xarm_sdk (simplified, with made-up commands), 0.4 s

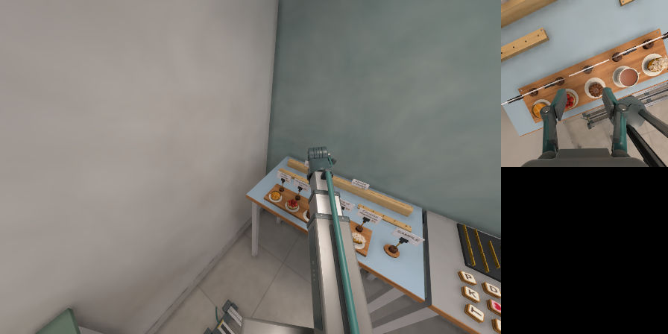R 668 -68 204, 22 -25 -94, -78 -63 -1, 60. Base. Camera 40 181 794, 78 10 -62, 13 -99 0
arm.set_servo_cartesian([667.5, -68.4, 204.0, -179.3, -19.4, -51.1])
arm.set_gripper_position(533)
base.move(0.0, 0.0, 0.0)

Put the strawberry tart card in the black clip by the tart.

arm.set_servo_cartesian([645.9, -82.3, 210.5, -179.5, -24.8, -30.9])
base.move(-0.1, -0.1, 0.0)
